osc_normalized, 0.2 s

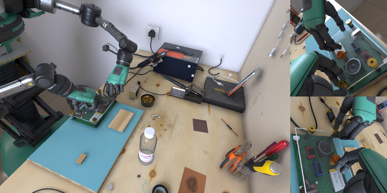R 548 -30 61, 1 -1 -100, 63 78 0, 50, tips 15 15 125, 24 80 125, 7 79 125, -10 40 66, -21 39 59. L 589 103 64, 1 -1 -100, -3 100 -1, 9, tips 15 -35 124, 24 -60 125, 6 -57 125, -10 -43 56, -22 -42 50. Base. Camera 926 -399 558, -27 72 -64, 91 41 7

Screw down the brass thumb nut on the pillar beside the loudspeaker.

[0.000, 0.000, 0.000, 0.000, 0.000, 0.000, -0.10, 0.000, 0.000, 0.000, 0.000, 0.000, 0.000, 0.000, 0.000, 0.000, 0.000, 0.000, 0.000, 0.000, 0.000, 0.000, -0.003, -0.004, 0.005, -0.003, 0.005, -0.244, 1.00, 0.000, 0.000, 0.000, 0.000, 0.000, 0.000, -0.005, 0.011, 0.000, 0.000, 0.000, 0.000, 0.000, 0.000, 0.000, 0.000, 0.000, 0.000]
